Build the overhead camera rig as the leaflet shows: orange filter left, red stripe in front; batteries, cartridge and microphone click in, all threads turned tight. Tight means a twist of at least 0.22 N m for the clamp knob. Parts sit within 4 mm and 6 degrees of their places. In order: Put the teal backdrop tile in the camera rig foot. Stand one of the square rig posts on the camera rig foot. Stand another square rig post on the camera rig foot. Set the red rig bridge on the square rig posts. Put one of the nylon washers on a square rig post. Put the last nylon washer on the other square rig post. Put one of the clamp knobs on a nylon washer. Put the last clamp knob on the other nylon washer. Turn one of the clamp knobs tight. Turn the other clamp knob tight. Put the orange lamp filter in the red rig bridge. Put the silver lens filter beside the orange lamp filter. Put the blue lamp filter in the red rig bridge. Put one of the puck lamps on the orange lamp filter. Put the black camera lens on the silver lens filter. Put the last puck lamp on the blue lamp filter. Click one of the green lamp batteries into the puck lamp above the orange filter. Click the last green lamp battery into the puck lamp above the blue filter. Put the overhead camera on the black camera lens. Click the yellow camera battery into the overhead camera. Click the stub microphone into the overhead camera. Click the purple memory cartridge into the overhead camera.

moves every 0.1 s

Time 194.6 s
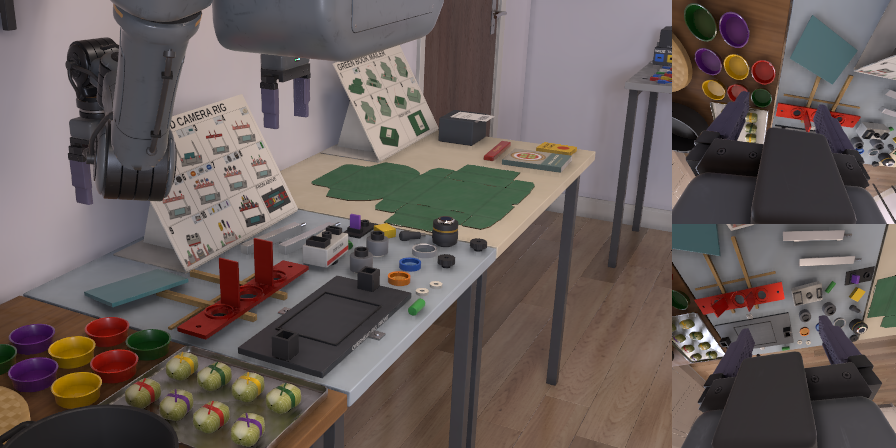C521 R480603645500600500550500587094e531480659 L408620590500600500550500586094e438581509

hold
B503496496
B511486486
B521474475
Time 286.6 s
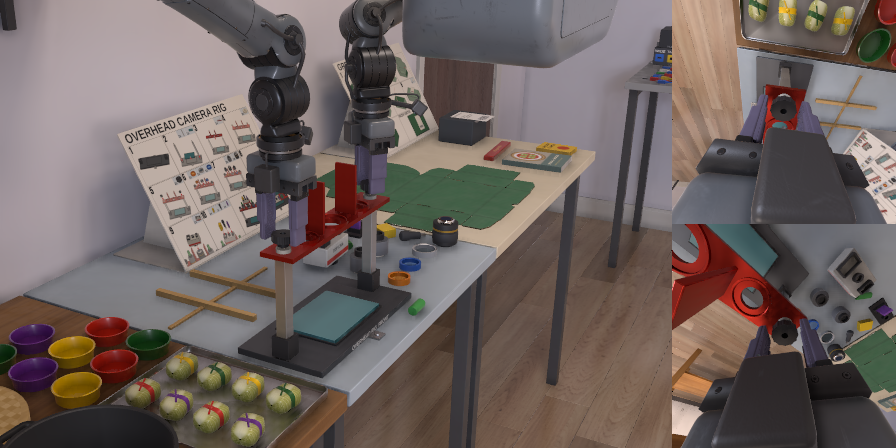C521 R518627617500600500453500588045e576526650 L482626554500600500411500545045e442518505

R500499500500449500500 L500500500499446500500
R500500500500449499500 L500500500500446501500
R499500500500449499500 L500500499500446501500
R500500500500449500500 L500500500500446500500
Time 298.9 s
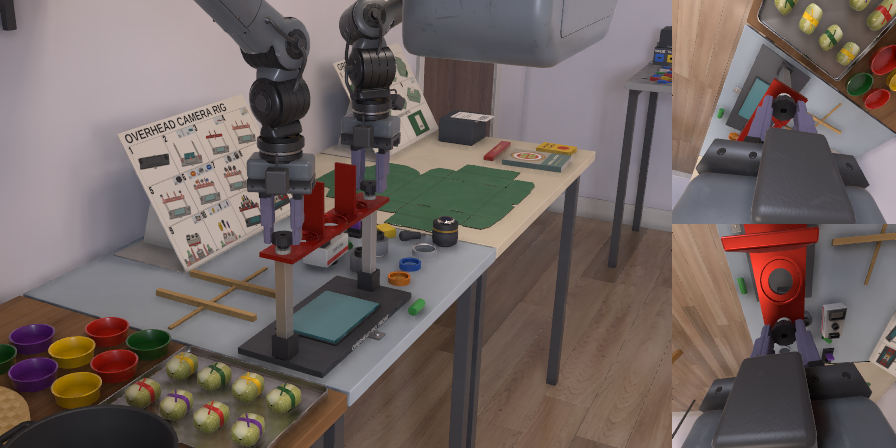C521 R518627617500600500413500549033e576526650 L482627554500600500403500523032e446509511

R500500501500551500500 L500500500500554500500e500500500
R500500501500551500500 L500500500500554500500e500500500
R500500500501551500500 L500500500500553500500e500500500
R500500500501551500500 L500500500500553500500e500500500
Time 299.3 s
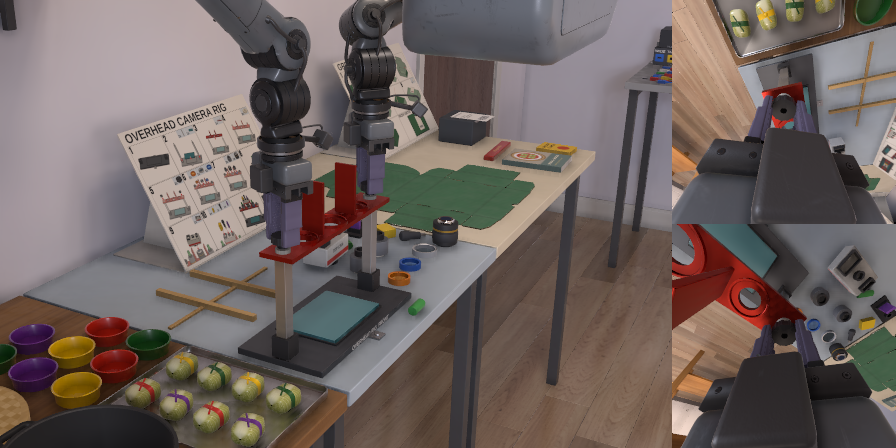C521 R518627617501600500464500593033e576527649 L482627554500600500442500581032e446508512

R500500500501552500500 L500500500500554500500e501499502
R500500501501551500500 L500500500500550500513
R500500501501551501500 L500500500500533500500
R500500501501548501512 L500500500500515500500
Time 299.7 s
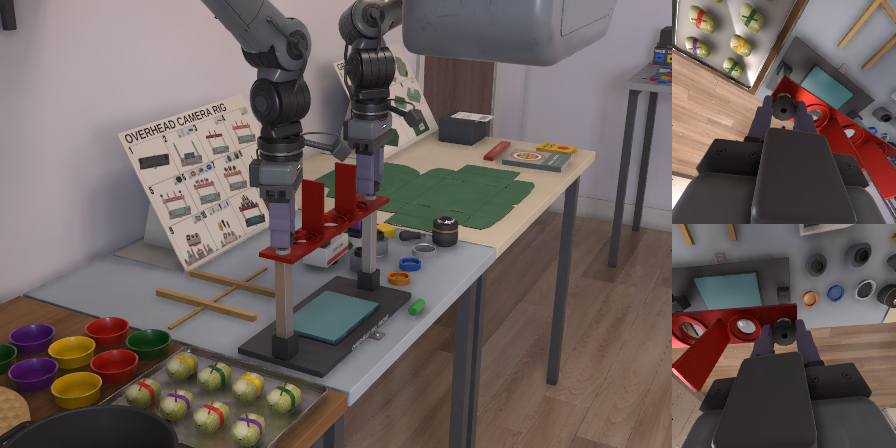C521 R518627617500600500550500587033e577529649 L482627554500600500517500599039e447506513

R500500500501532500500 L500500500500505500500
R500500500501515500500
hold
hold
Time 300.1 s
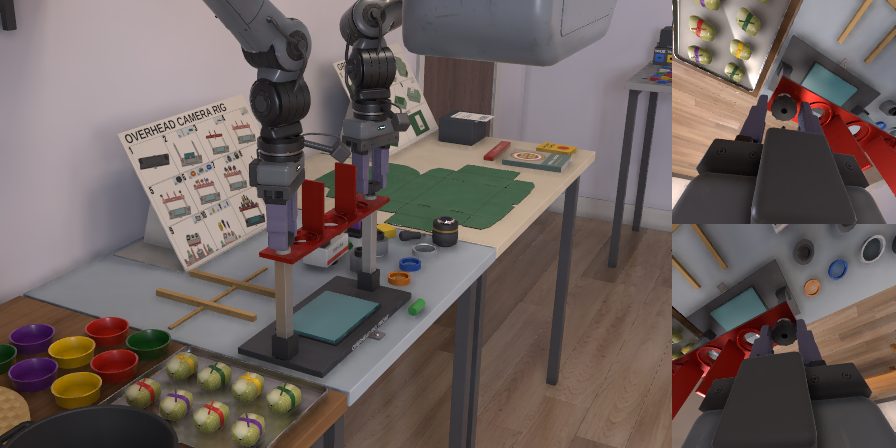C521 R518627617500600501574500567043e578530649 L482627554500600500521500598045e447505513

R500500500500500500500
hold
hold
hold
R500500500500478499500e496496501 L500500500500478500500
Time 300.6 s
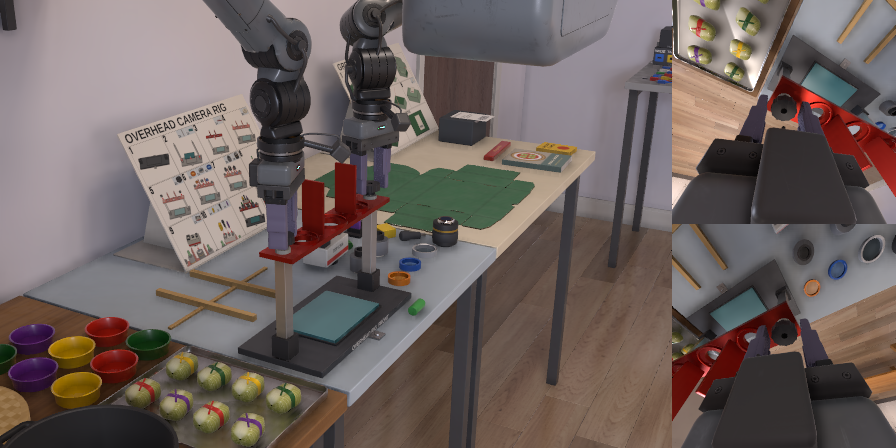C521 R518627618500600501574500567045e578530649 L482627554500600500521500598045e447505513

R500500500500456499500 L500500500500455500500
R499500500500450500500 L499500500500447500500
R500500500500449500500 L500500500500447500500
R500500500500449500500 L501500500500446500500
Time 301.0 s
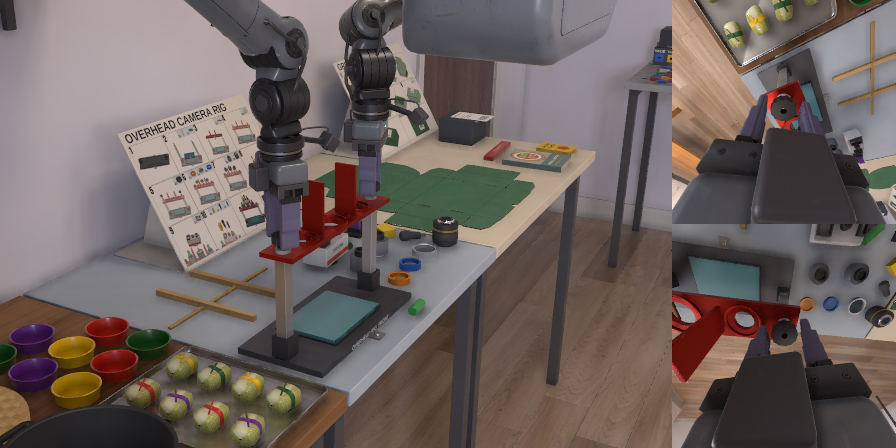C521 R518627617500600501511499599045e577528649 L482627554500600500449500586045e444513509

R500500500500449500500e497495501 L500500500500446500500
R501500500500449499500 L500501500500447500500
R500500500500449499500 L500501500500447500500
R500500500499449499500 L500500500500447500500
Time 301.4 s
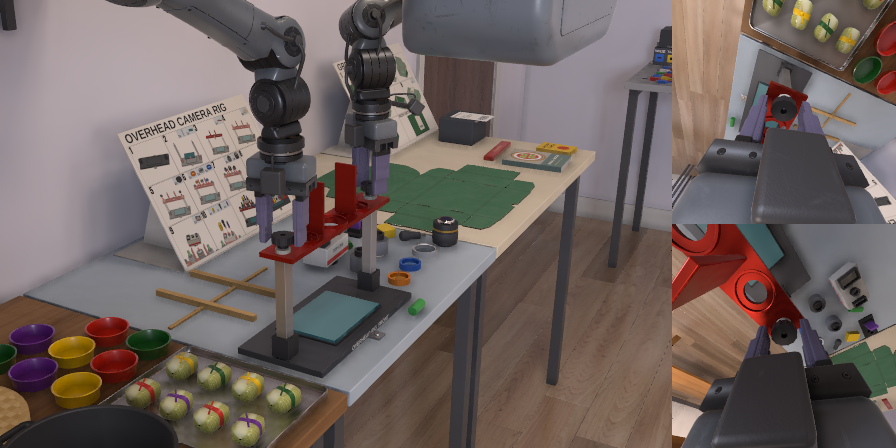C521 R518627617501600501438500578045e576527649 L482627554500600500402500521045e442521504

R500500500499449500500 L500500500500447500500
R500500500500449500500e498495501 L500500500500446500500e500513494
R500500500500449500500 L500500500500447500500
R499500500500449500500 L500500500500447500500e501511496
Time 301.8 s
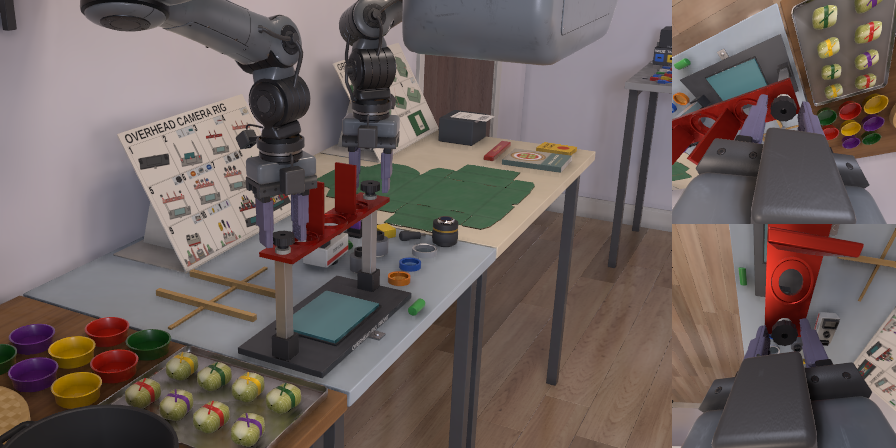C521 R518627617500600501401500512045e575525650 L482627554500600500418500443045e442527501

R500500500500449500500 L500500500499446500500e501504500
R501500500500449499500 L500500500500447500500e501501501
R500500501500449499500 L499500500500447500500e500498501
R500500500500449500500 L500500500500447500500e500500500
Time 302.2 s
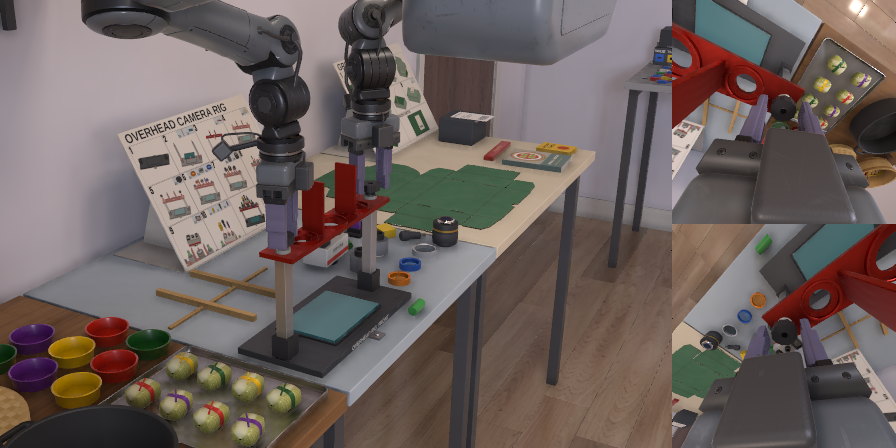C521 R518627618501600501422501438045e574524650 L482627554500600500486500401045e442528500

R500500499499449500500 L500500500500447500500e500499501
R500500500499449499500 L501500500500446500500e500500500
R499500500500449500500 L500500500500446500500e500498501
R500500500500449500500 L500500500499447500500e500501500
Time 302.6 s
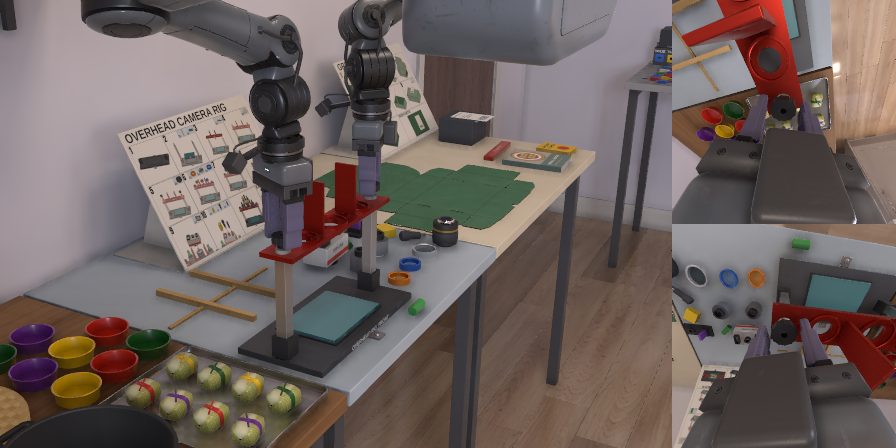C521 R518627617501600500479501402045e573522650 L482627554500600500554500416045e442528501

R500500500500449500500 L500500500499447500500e501500502
R500500500500449500500 L500500500500446500500
R500499500500449500500e496494501 L500500500500446500500e500500499
R501500499500449499500 L500500499500447500500e500499500
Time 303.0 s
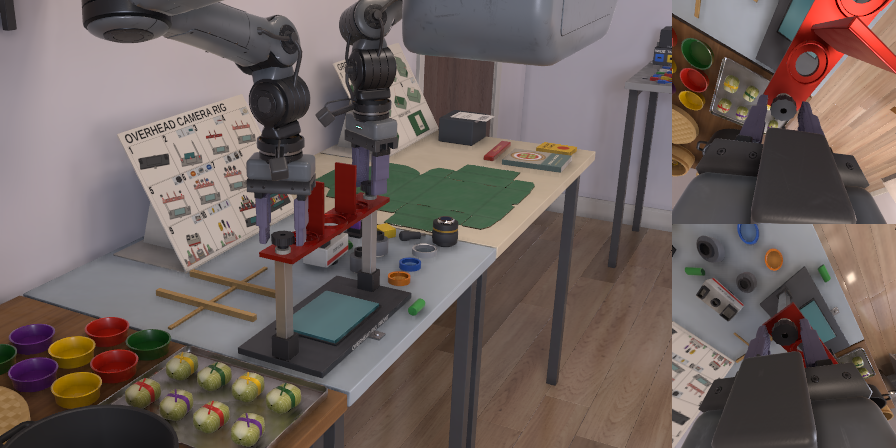C521 R518627618500600501554501416045e572520651 L482627554500600500599500483045e442529500

R499500501500449499500 L500499501500451500500
R500500500499449499500 L500500500500469500500
R501500500499452500482 L500501500500489500482
R500500500500468500500 L500500500500496500500
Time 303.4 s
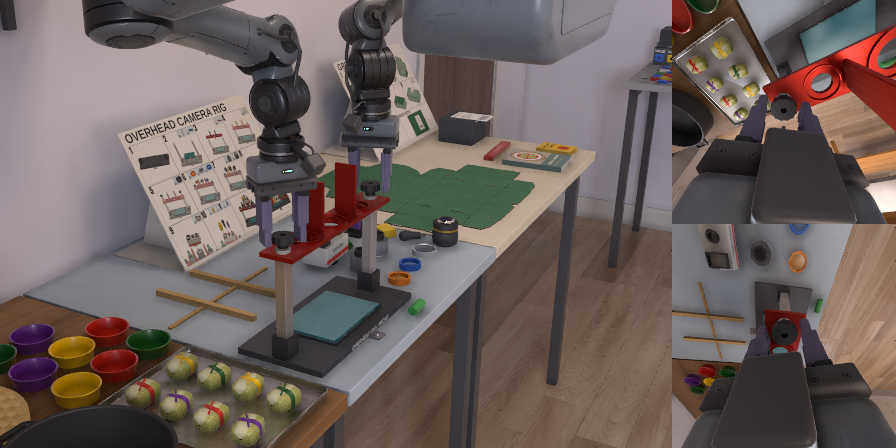C521 R518627617500600501599500486045e571519651 L482627554500600500592500540045e442531499

R500500500500486500500 L500500500500495500500
R500500500500495500500
hold
R500500500
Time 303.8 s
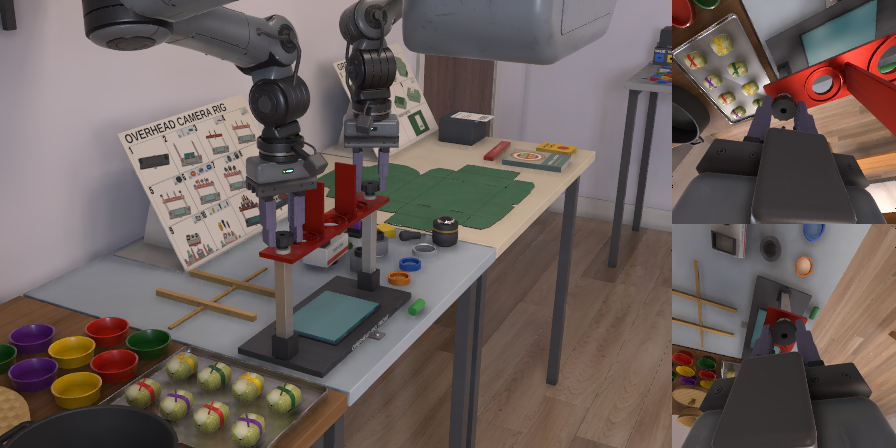C521 R518627617500600501600500500033e571518651 L482627554500600500590500544033e442532499

hold
R500500500500500500494
L500500500500500500494
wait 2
R500500500500522500500 L500500500500523500500
R500500500500544500500 L500500500500545500500e498485506
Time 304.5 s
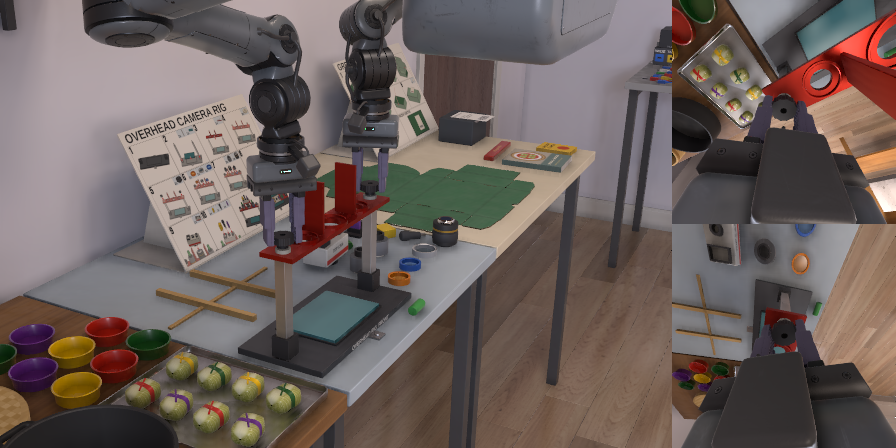C521 R518627617500600501597500477033e571519651 L482627554500600500598500521033e442531500

R500500500500551500500 L500500500500552500500
R500500500500551500500e501502500 L500500500500553500500
R500500500500551500500 L501500500500554500500
R500500500500551500500 L500500500500554500500e501482509
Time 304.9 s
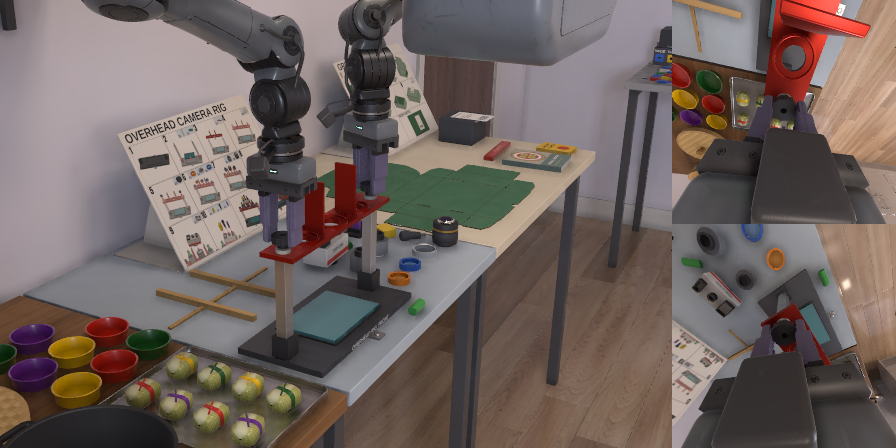C521 R518627617501600500553500415033e572520651 L482627554499600500583501443033e442524503

R500500500501551501500 L500500500500554499500
R500500500501551501500 L500500500499553500500
R500500500501552501500 L501500500500553500500
R500500501501552501500e502502500 L500500499500553500500e505481510
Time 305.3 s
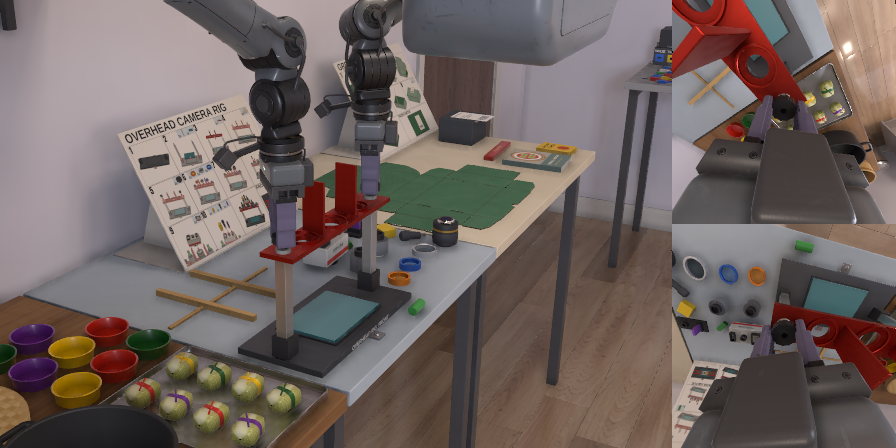C521 R518627617501600500477500403033e573523650 L482627555500600501515501401033e443517507

R499500501501551500500 L500500499499553500500
R499500501501551500500 L500500500499554500500
R500500500501551501500 L500500499500553500500
R500500500501551501500 L500500499500553500500e504492507
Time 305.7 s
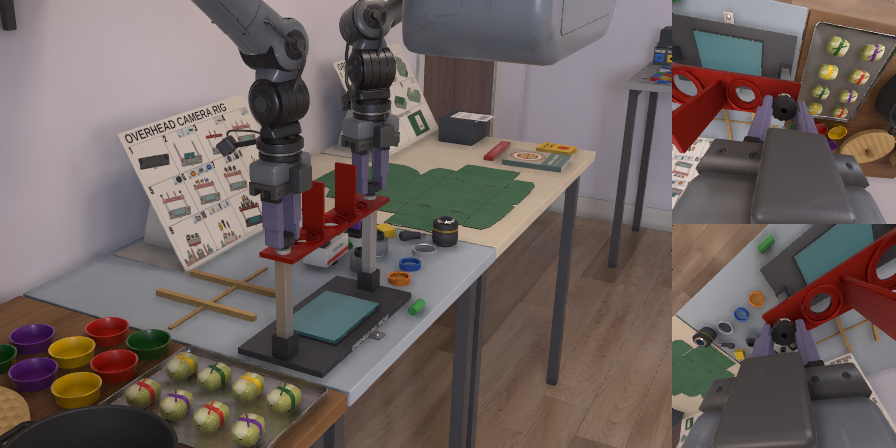C521 R518627617500600500415500447033e574524650 L482627554500600501438501421033e445509511

R500500501501551500500e500501500 L500500499500553500500e501499502
R500500500501551500500 L500500500500554500500e500502500
R500500500501551500500 L500500500500554500500e500503500
R500500500500551500500 L500500500500553500500e500503500
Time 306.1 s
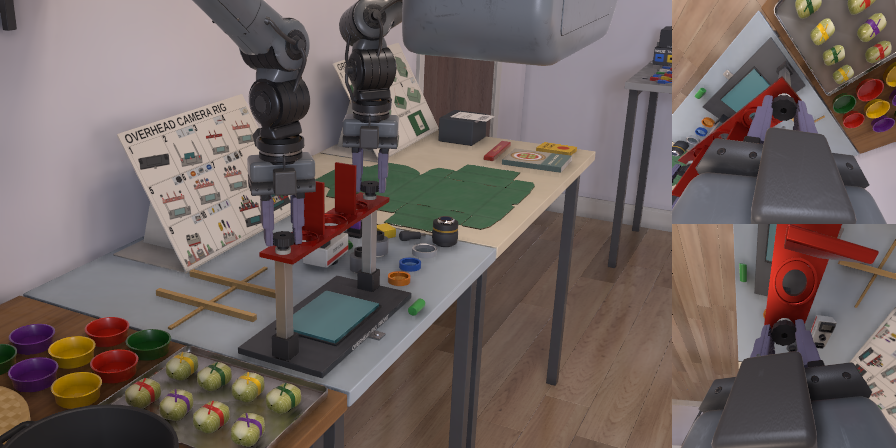C521 R518627617500600501403500523033e575525650 L482627554500600500400500491033e446509511

R500500501500551500500 L500500500500553500500e500499500
R500500500501552500500 L500500500500554500500e500501500
R500500500501551500500 L500500500500553500500e500501500
R500500500500551501500 L500500500500553500500e500500500
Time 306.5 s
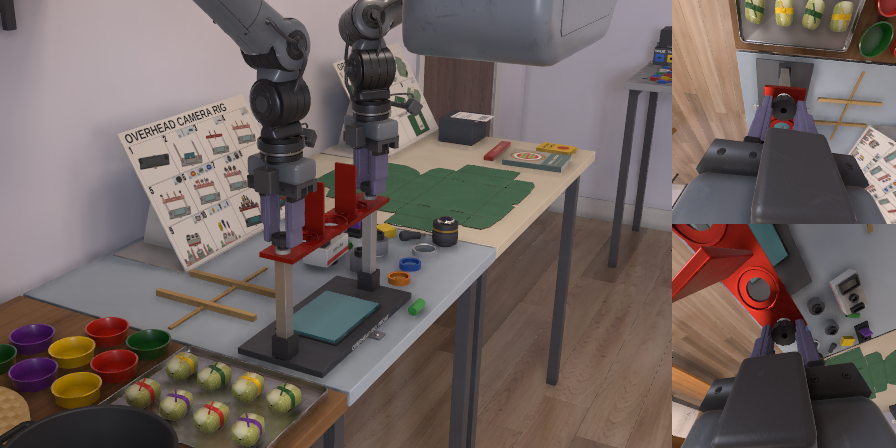C521 R518627617501600501447500585033e575527649 L482627554500600500426500567033e446509511

R500500501500551501500 L500500500500554500500e500501500
R500500500501551500500 L500500500500553500500e500498500
R499500500501552500500 L499500500500553500500e500500500
R500500501501551501500 L500500500500550500512
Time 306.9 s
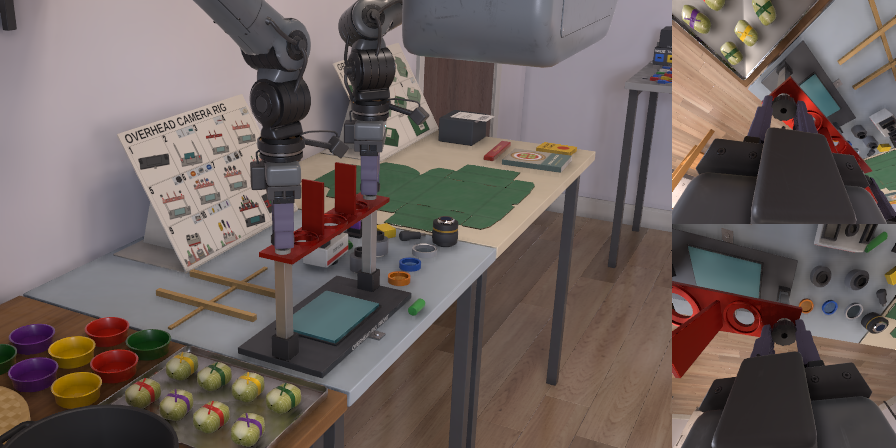C521 R518627617501600500523500597033e576528649 L482627554500600500497500600033e446509512

R500500501501551501500 L500500500500533500500
R500500501501548500512 L500500500500516500500
R500500501501532500500
R500500500501515500500
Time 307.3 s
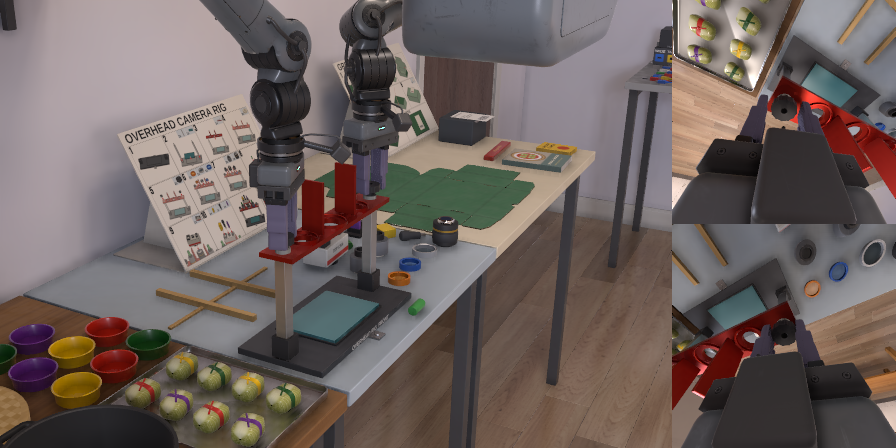C521 R518627617500600500573500569033e578530649 L482627554500600500520500598045e447507513

hold
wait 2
R500500500500500500500
hold
hold
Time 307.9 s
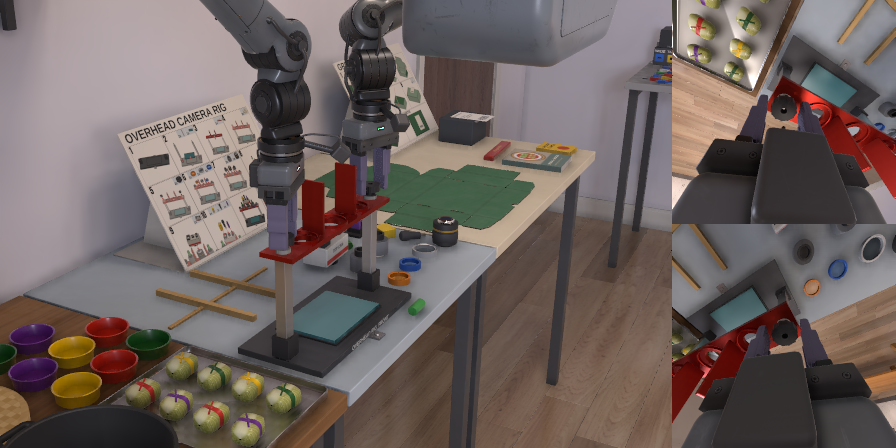C521 R518627617500600501574499567045e577530649 L482627554500600500520500598045e447507513

hold
R500500500500478500500e498496501 L500500500500477500500
R500500500500455500500 L500500500500455500500
R500500500500448500500 L500500500500448500500
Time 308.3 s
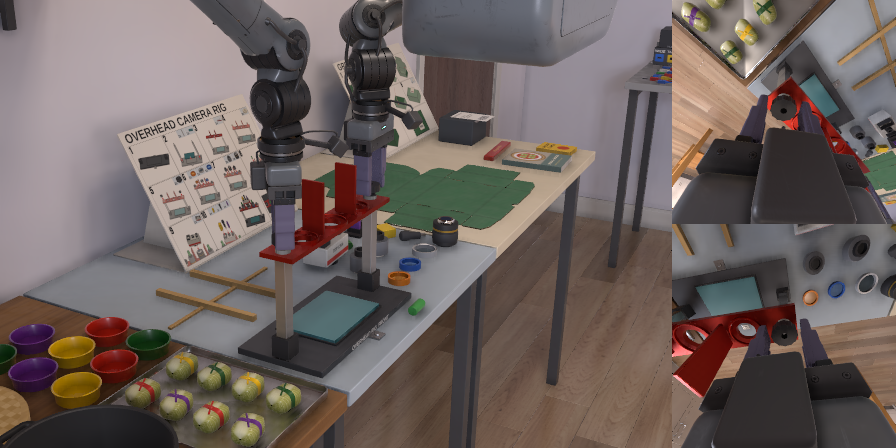C521 R518627617500600501548499588045e577529649 L482627555500600500486500599045e445510511

R500500500500447499500 L500500500500446500500
R500500500500447499500e496495501 L500500500500446500500
R500500500500447500500 L500500500500446500500
R500500500500448500500 L500501500500447500500
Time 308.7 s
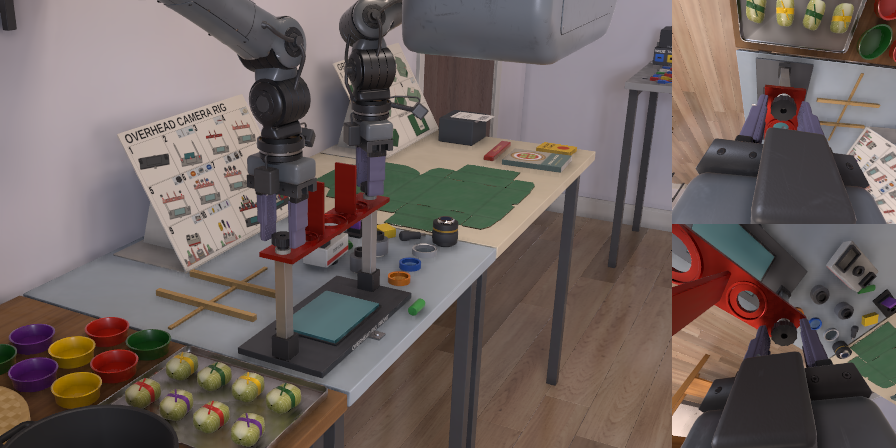C521 R518627617500600501470499595045e576527649 L482627554500600500418500557045e443518506

R500500500500447499500 L500501500500447500500
R500500500499447499500 L500500500500446500500
R500500500499447500500e498495501 L500500500500446500500
R500500500500447500500 L500500500500447500500
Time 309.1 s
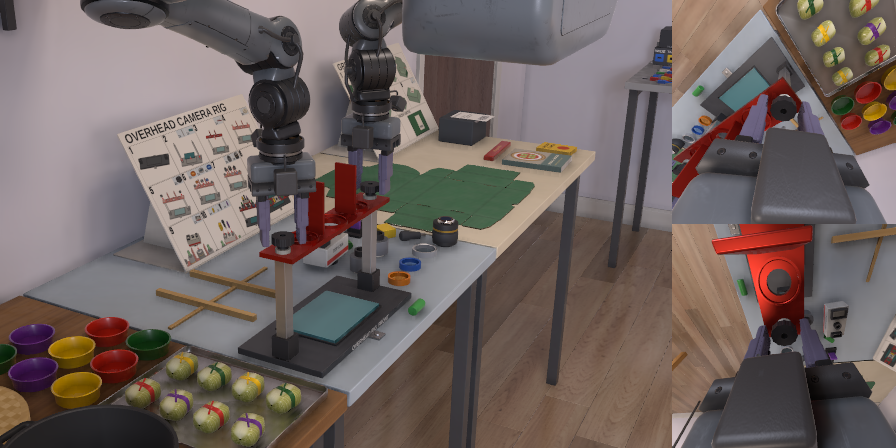C521 R518628617500600500406500534045e575526650 L482627554500600500405500469045e442526502

R500500500500448500500 L500500500500447500500
R500500500500448500500 L500500500500447500500e501503500
R501500501500447500500 L500500500499447500500
R500500501500447499500e496494501 L500500500499446500500e500498502
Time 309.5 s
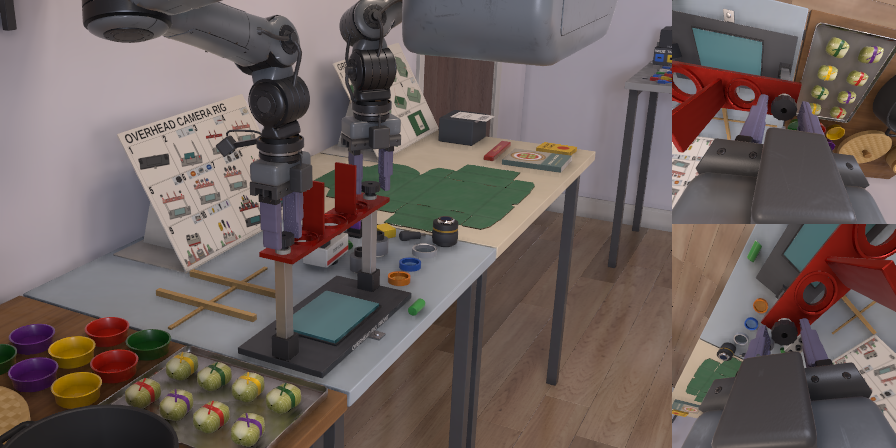C521 R518628618500600501410501456045e575525650 L482627554500600500458500409045e442530500

R500500500500447499500 L500501499500446500500e500499500
R499500499500448500500 L499499500500447501500e499497500
R500500499499448500500 L500500500500446500500e500501500
R500500500499447499500 L501500500500446500500e500498501
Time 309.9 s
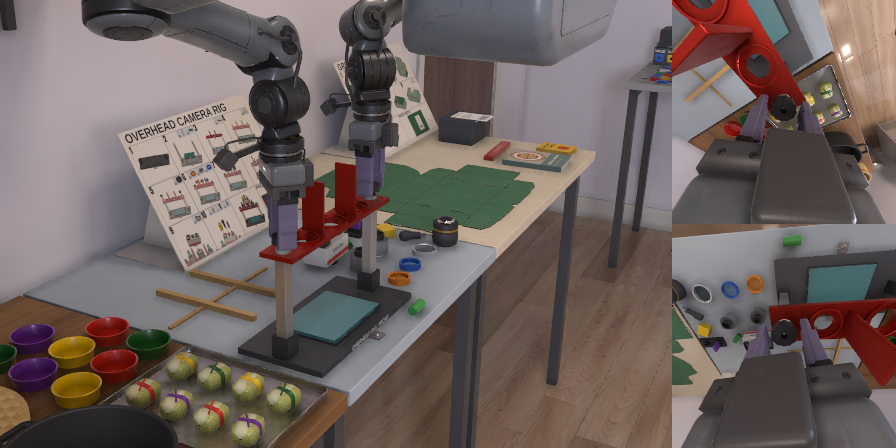C521 R518628617501600500470501405045e573523650 L482627554500600500538500408045e442529500

R500500501500447500500 L500500500500446500500e500500500
R500500500500447500500 L499500500500447500500e500498501
R501500500500447500500 L500501499499447500500e500502499
R499499500500447500500 L500499500500446500500e500498501
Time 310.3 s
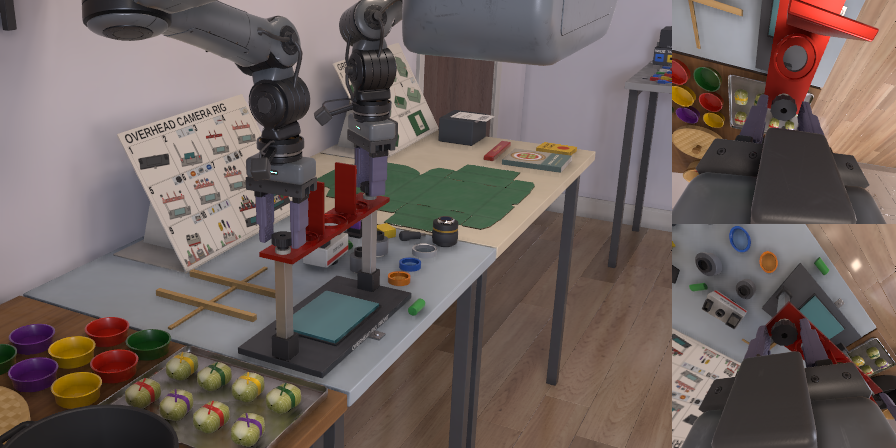C521 R518628618500600501549501413045e572521650 L482627554500600500594500465045e442529500

R500500500500451499482 L501500500500449500482
R500500500500467499500 L500500500500467500500e500503499
R500500500500485500500 L500500500500485500500
hold
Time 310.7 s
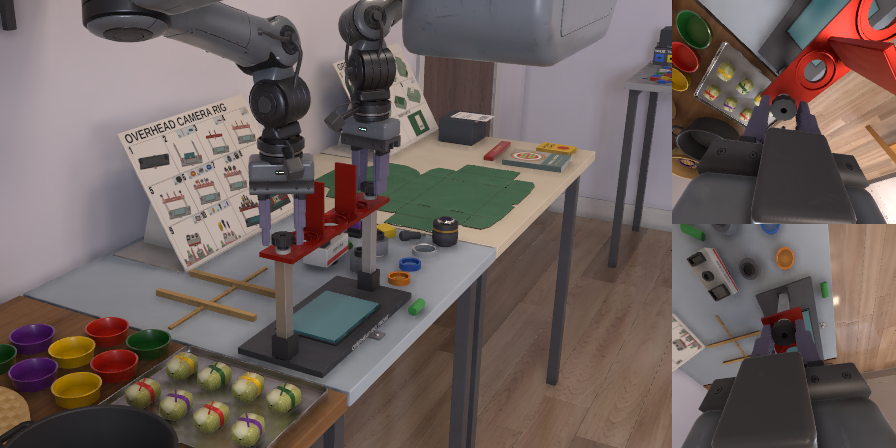C521 R518628617500600501580500440032e571520651 L482627554500600500600500507034e442530500

R500500500
hold
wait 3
R500500500500520500500 L500500500500522500500
R500500500500541500500 L500501500500544500500
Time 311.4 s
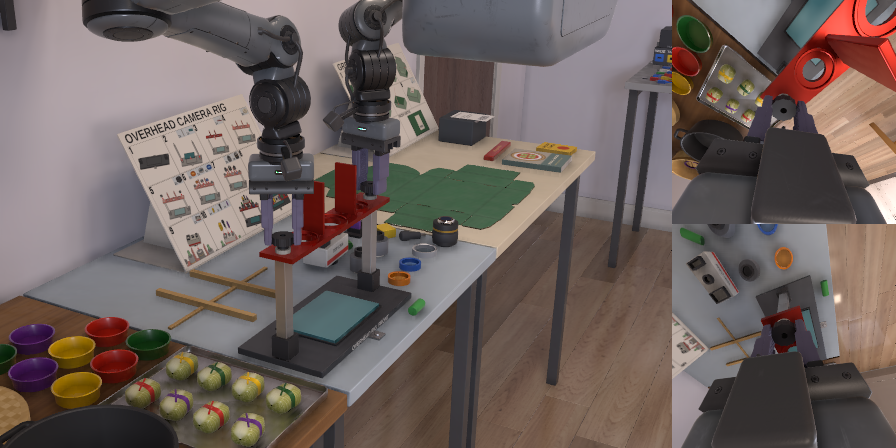C521 R518628617501600501572500430032e571520651 L482627554500600500600500493033e442529501

R500500500500548501500 L500501500500551500500e500484508
R500500500500549501500 L500501500500552500500
R500500500500549501500e503501500 L500501500500552500500
R500500500500547500500 L500501500500550500500
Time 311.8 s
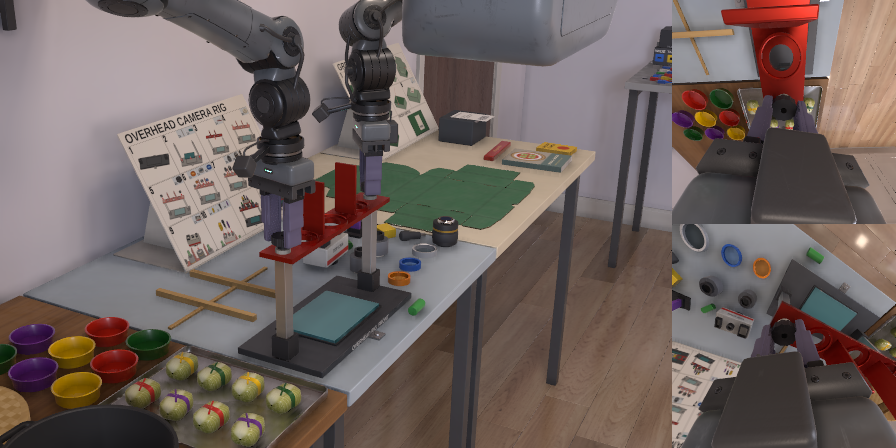C521 R518628617500600500506500400032e573522650 L482627555500600500565500424033e442522504

R500500501500535500500 L500501500500538500500
R500500500501522500500 L500501499500524500500
R500500500501517500500 L501501499500518500500
R500500500501516500500 L500501500500517500500
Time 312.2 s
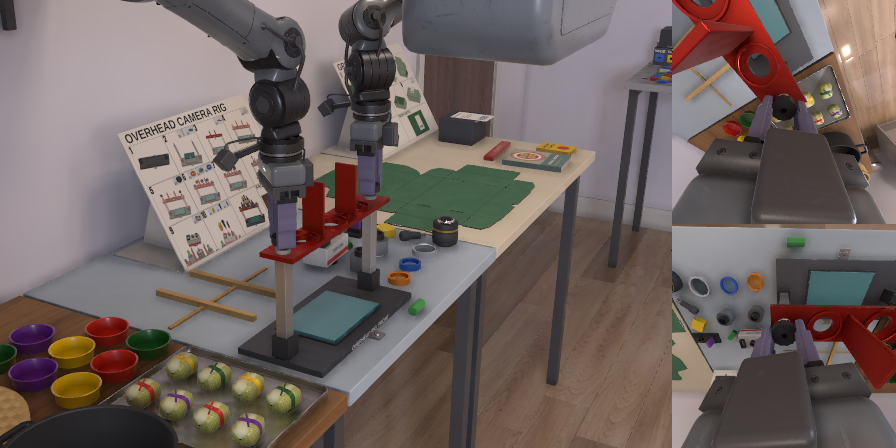C521 R518628617501600500468501405032e573523650 L482627554500600500529500404033e443518506

R500500501501516500500 L500501500499517500500
R500500501501518500500 L500501500499520500500e503491507
R500500500501530500500 L501501499500532500500
R500500500501542501500e502501500 L501501499500545500500
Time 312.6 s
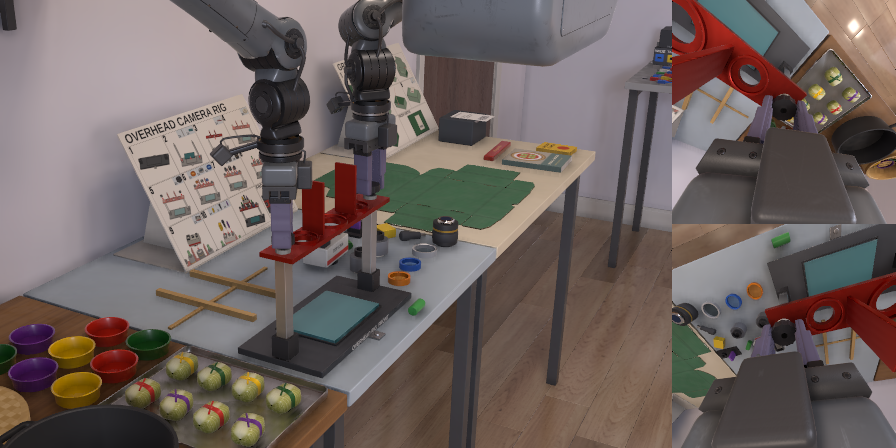C521 R518628617501600500435501424032e574524650 L482627555500600500490500401033e444514508

R500500501501547501500 L500501499500551500500
R500500501500546500500 L500501500500549500500
R500500500500535500500 L500501499500537500500
R500500500500523500500 L500501499500524500500e500501500
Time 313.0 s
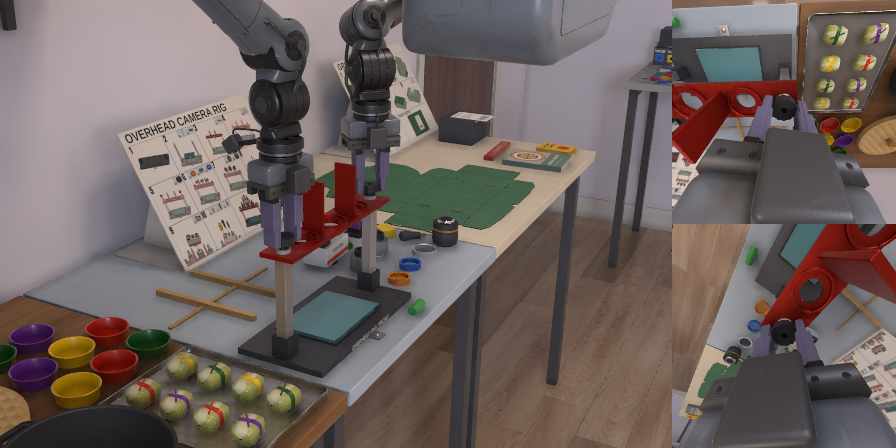C521 R518628618500600500403500477032e575525650 L482627555500600500429500430033e446509512

R500500500500517500500 L500501499500519500500
R500500500500516500500 L500501499500517500500
R500500500500516500500 L500501499499517500500
R500500500500518500490 L500501499499520500490e501500501
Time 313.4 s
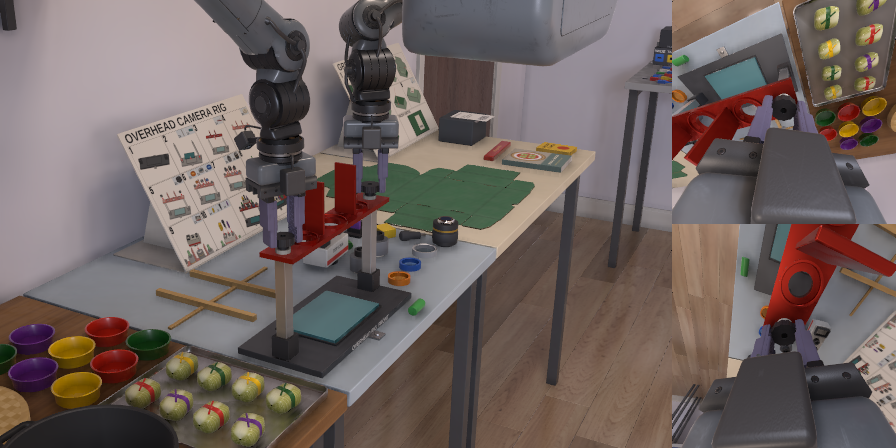C521 R518628618500600500400500503032e575526650 L482627555500600500412500452033e446508512

R500500500501530500500 L500501499500532500500e498508497
R500500500501540500500 L500501499500542500500e500503500
R500500499500534500500 L500501499500536500500e500502500
R500500500500522500500 L500501500500524500500e498505497
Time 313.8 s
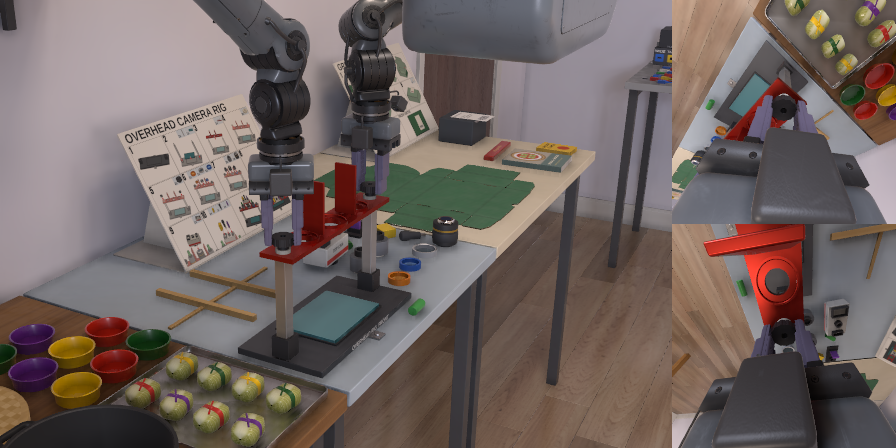C521 R518628618501600501414500550032e575527649 L482627555500600500400500503033e446509511

R500500500500517500500 L500501500500518500500
R500500500500516501500 L500501499500517500500
R500500500500516501500e500498500 L500501499500517500500
R500500500500515500500 L500501499500516500500e500502500
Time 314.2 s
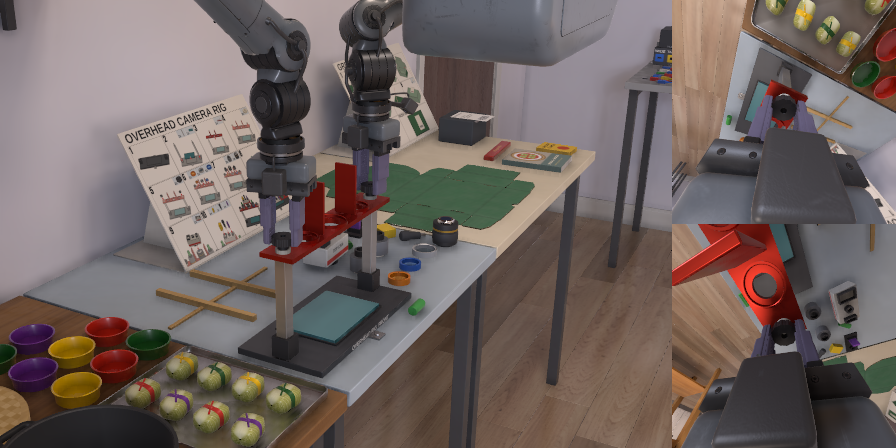C521 R518628617501600501429500570031e576527649 L482627555500600500404500529033e446508512

R499500500500511500500 L500501499500512500500
R500500500500507500500 L500501499500507500500e498504497
R500500500500505500500 L500501499500505500500
R500500500500504500500 L500501499500504500500e498503497
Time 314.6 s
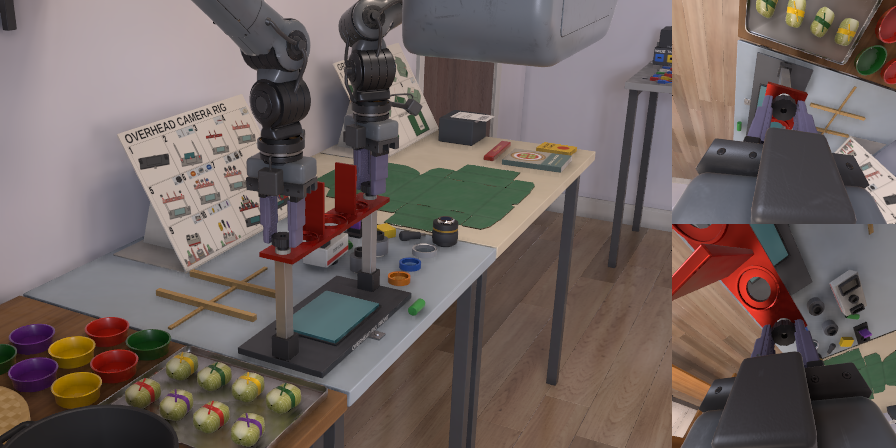C521 R518628617501600501438500578031e575527649 L482627555500600500409500541033e446510511

R499500500500504500500 L500501499500504500500e498503497
R499500500500505500500 L500501499500504500500e500500500
R500500500500505501500 L500501499500505500500e500499500
R500500500500505501500 L500501499500505500500e500499500
